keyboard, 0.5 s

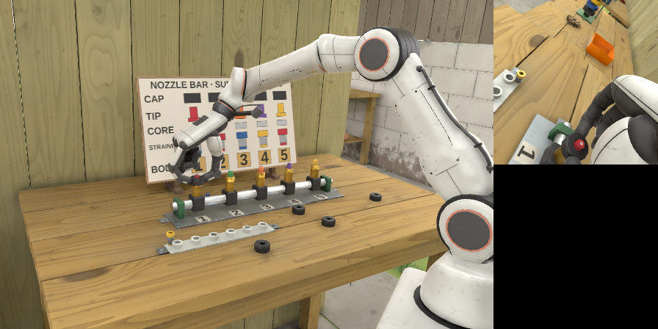R -116 378 1063, -1 100 -2, -88 -2 -47, 15, tips 23 40 154, 25 90 156, 9 62 96, -14 58 85, -30 57 77. Base. Camera 467, 1 29 96, 100 -5 0

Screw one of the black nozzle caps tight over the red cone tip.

> d2 e37 x15 middle 0 2 -4 ring 0 1 -4 little -1 1 -3
